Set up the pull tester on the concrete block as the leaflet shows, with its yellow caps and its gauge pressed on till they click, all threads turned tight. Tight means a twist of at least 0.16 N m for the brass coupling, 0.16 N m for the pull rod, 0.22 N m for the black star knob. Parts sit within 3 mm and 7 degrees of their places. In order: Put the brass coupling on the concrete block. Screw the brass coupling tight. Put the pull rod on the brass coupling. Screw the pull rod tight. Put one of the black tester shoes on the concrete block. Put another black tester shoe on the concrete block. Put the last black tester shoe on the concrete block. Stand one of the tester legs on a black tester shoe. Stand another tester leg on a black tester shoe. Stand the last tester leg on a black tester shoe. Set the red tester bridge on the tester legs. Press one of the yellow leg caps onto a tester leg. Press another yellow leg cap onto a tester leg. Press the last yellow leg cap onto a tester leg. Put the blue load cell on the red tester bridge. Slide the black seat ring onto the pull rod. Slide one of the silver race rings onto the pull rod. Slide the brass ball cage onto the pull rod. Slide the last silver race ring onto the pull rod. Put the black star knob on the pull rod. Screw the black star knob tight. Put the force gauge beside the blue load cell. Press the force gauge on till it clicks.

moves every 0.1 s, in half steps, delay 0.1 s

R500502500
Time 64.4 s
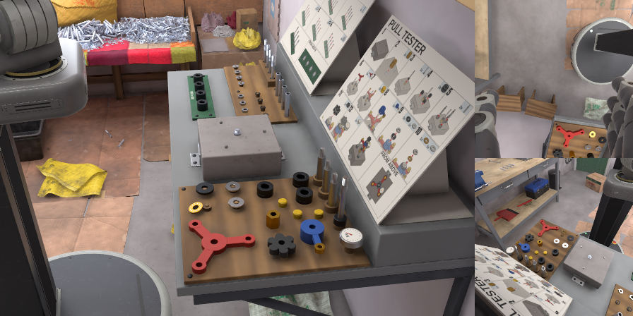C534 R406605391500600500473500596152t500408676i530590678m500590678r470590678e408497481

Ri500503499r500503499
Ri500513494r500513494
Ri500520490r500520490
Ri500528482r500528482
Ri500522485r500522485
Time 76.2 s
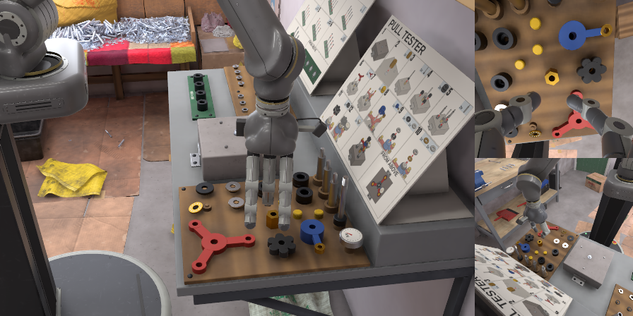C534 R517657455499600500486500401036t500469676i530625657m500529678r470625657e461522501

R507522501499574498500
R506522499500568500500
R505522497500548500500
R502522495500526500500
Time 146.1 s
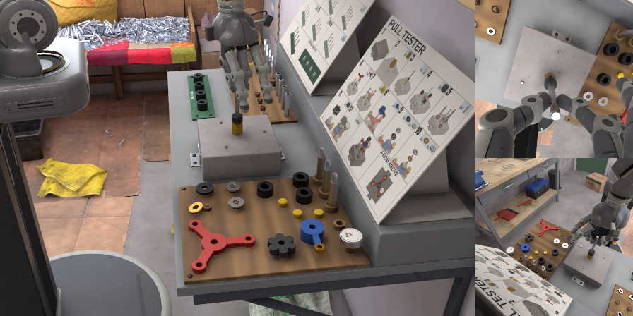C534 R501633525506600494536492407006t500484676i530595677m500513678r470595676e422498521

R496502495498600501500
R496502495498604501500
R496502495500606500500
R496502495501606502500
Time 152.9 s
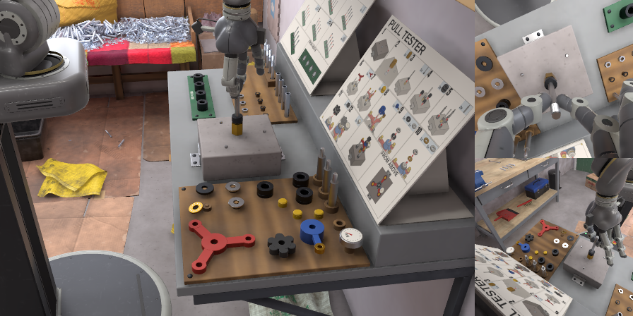C534 R500634525500600509539491592006t500484676i530603673m500513678r470598675e427499506

R497500495500590500500r500498501
R497500495500586500500
R498500496500586500500
R498500496499586498500
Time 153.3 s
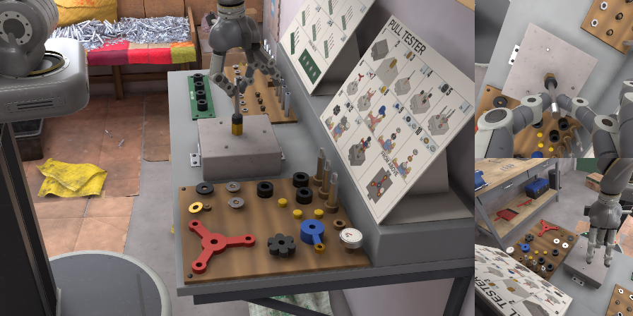C534 R500634525506600507589491545005t500484676i530603673m500513678r470595676e424498510

R497500495499584498500
R497500495500584500500
R497500495500584500500
R497500495500584500500
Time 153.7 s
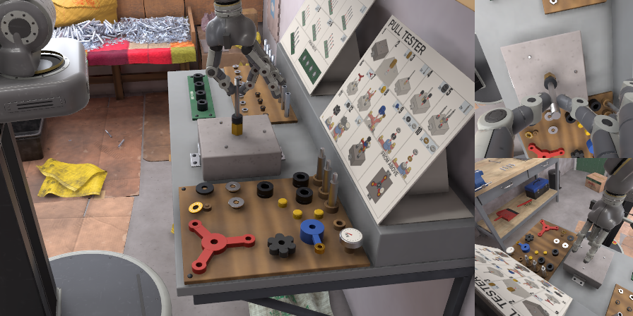C534 R500634525509600502598491480005t500484676i530603673m500513678r470595676e422497514

R497500495500586500500
R497500495500588500500
R497500495500590500500
R497500495500592500500
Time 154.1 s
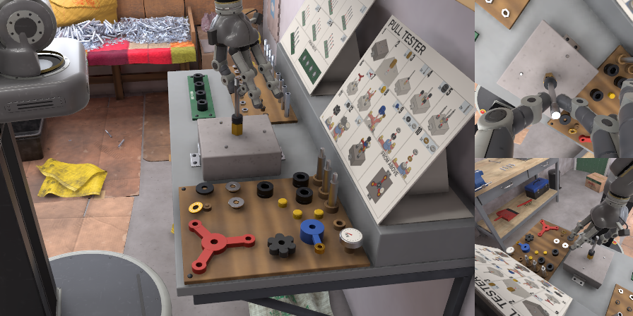C534 R501634525508600495556491418005t500484676i530603673m500513678r470595676e422498520

R497500495499594503500
R497500495499596503500
R498500496500600500500
R498500496500604500500
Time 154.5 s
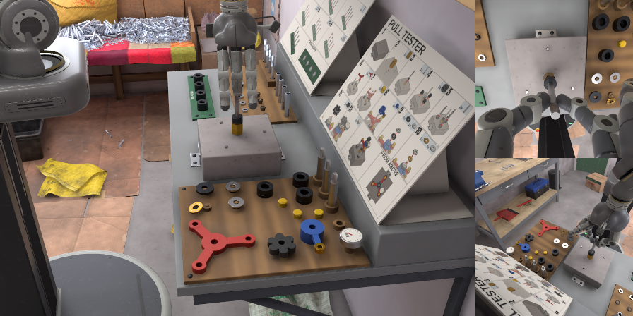C534 R501634525502600491485492402006t500484676i530603673m500512678r470595676e425500526

R498500496500606500500
R498500496498606501500
R496500497500606500500
R498500496500606500500
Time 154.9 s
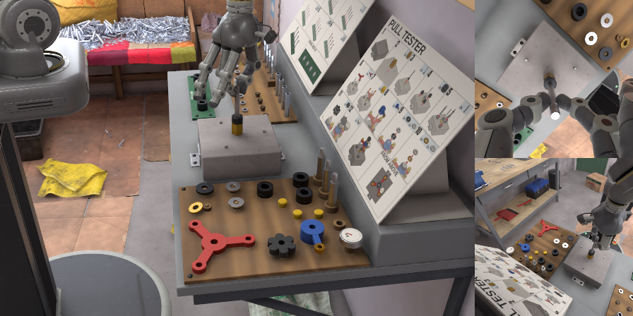C534 R501634525495600493417491445005t500484676i530603673m500512678r470595676e427502532

R497500495500600500500
R498500496500580500500
R498500496500556500500
R498500496500528500500
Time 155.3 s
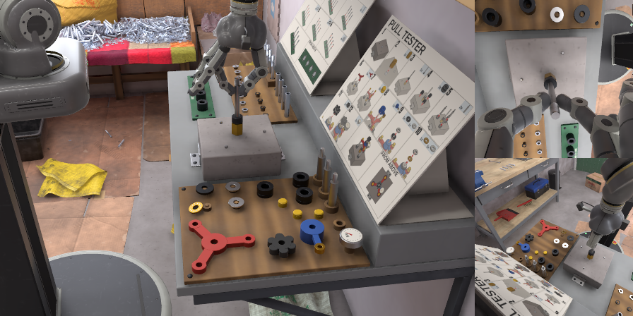C534 R501634525491600497400491501005t500484676i530603673m500512678r470595676e429504536

hold
hold
hold
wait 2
R498498496
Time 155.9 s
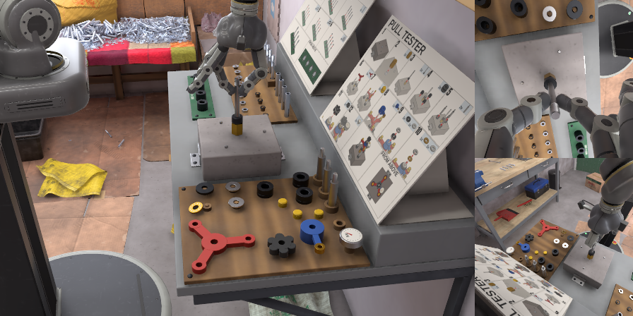C534 R501634525491600497401491508006t500484676i530603673m500512678r470595676e429505537

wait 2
Rt500508497i500503498m500489495
R499498498500494500500t500502499i500501499m500497499
R497498499500474500500t500499500i500501500m500501500
R496500497500448500500t500497500m500502500
R496502497500422500500t500497500m500503500
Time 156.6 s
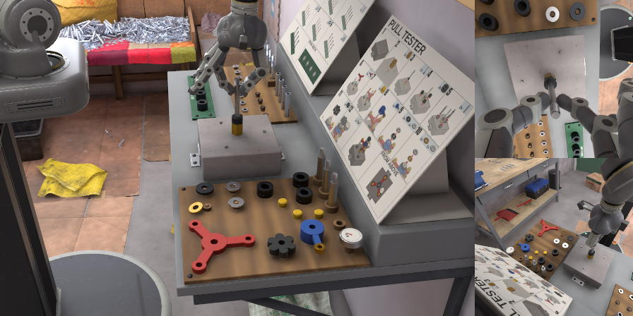C534 R501634525491600496400491498008t500482676i530600675m500514678r470595676e429504536

R497504499500402500500t500495500i500504497m500506500r500504498
R497508499500394500500t500486499i500512492m500514500r500516491
R496510497501394502500t500488500i500513491r500517491
R498510496501394502500t500492500i500513491r500516490
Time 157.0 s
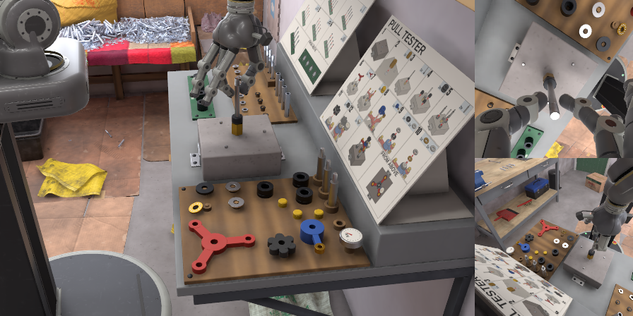C534 R500634525496600491426491434020t500477676i530606671m500520678r470599674e427502532

R499510498502394499500i500510492r500515489
R496512497502394499500i500509492
R496514497500396500500r500509492
R498514496500400500500i500504496r500505496
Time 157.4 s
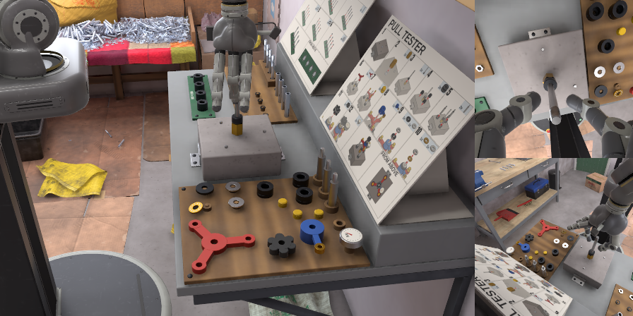C534 R500637525503600491500491400036t500469676i530620661m500529678r470620661e426500526

R498514496502402499500
R498514496502406499500
R497514495500412500500
R498514496500412500500i500501500
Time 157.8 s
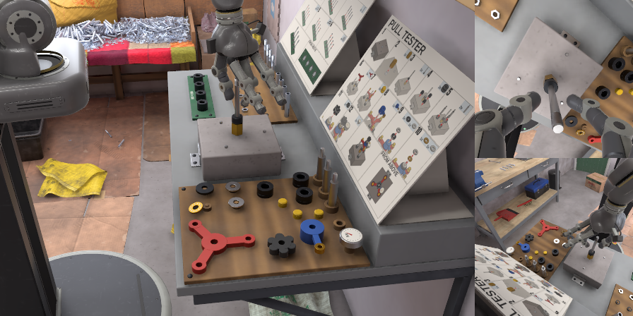C534 R500640525509600495569491428036t500469676i530624657m500529678r470625657e426499520

R498514496503412501500
R498514496503412501500
R500514496500412500500
R500514496500412500500
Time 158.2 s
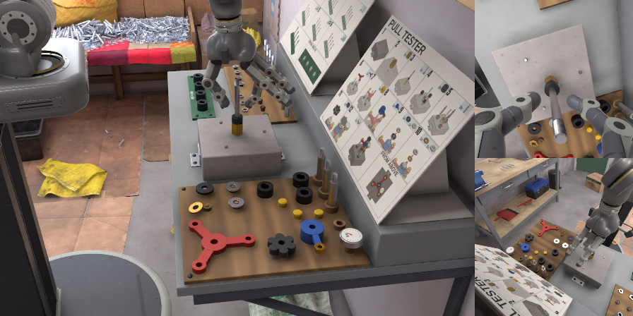C534 R500643525509600503600491498036t500469676i530625657m500529678r470624657e430500512

R500514496500412500500
R500516496502410499500
R498516496503406501500e528514462
R498514496501402502500
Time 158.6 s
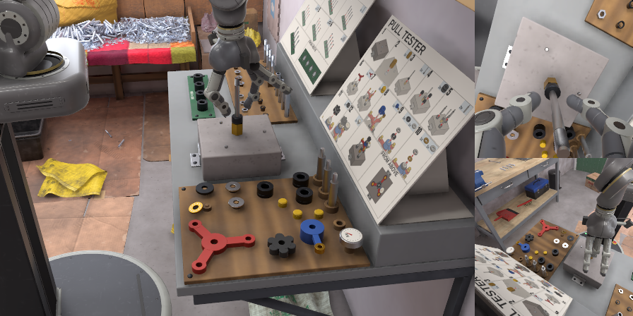C534 R500646525506600507582491556036t500469676i530625657m500529678r470624657e433502507

R500514496500400500500
R501514497500398500500
R502514499500396500500
R501514497500394500500
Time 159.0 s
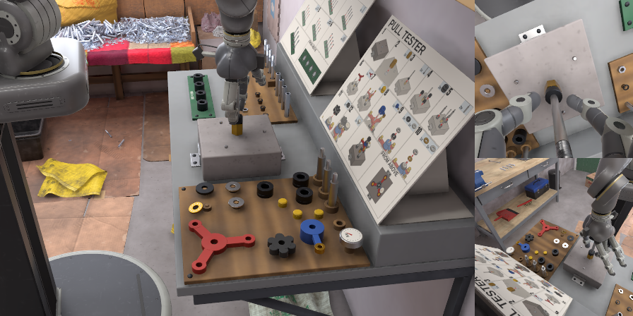C534 R500649525498600509519492598036t500469676i530625657m500529678r470624657e439505498

R499512498501394502500
R497510499501396502500
R499508498502396499500
R499508498502394499500
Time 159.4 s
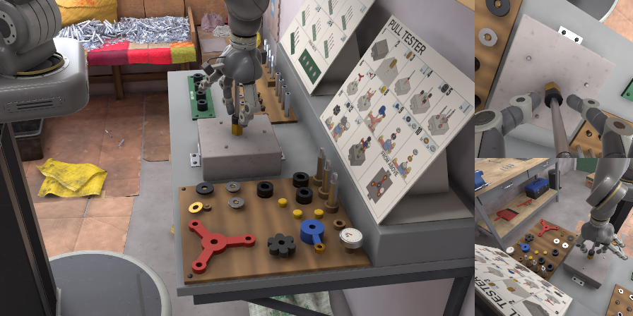C534 R500651525492600505440491580036t500469676i530625657m500529678r470624657e445510492

R499506498500400500500
R500504500500420500500
R497502499500444500500t500506500m500495500
R496500497499474498500
